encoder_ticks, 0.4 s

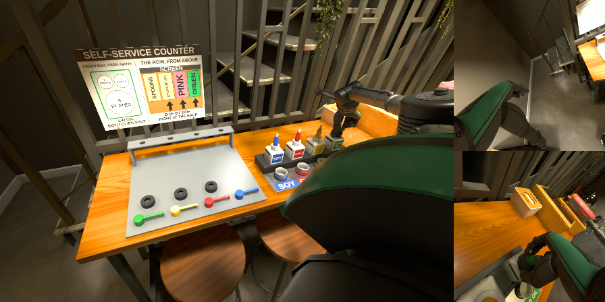R joints 66 93 -83 47 72 -53 58, 237 -876 114, -1 -1 -100, -2 -100 1, 35, tips 14 21 124, 24 71 125, 6 71 126, -10 40 63, -21 39 57. L joints 22 118 24 99 117 -92 19, 325 375 537, 0 0 -100, -100 0 0, 96, tips 15 12 123, 21 -106 124, 4 -106 125, -13 -107 122, -28 -104 102. Torso joints 399. Base. Head -45 36. Camera 67 -62 524, 57 -57 -59, -71 -71 1
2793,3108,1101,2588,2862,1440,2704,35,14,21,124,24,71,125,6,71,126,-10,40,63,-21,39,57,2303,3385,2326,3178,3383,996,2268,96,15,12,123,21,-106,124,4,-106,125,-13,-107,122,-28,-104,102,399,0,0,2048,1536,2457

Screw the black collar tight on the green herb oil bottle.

2877,3135,1013,2599,2936,1508,2548,42,14,18,124,24,75,126,6,75,125,-10,40,65,-21,39,58,2304,3385,2326,3179,3384,995,2268,96,15,12,123,21,-106,124,4,-106,125,-13,-107,122,-28,-104,102,399,0,0,2048,1537,2457
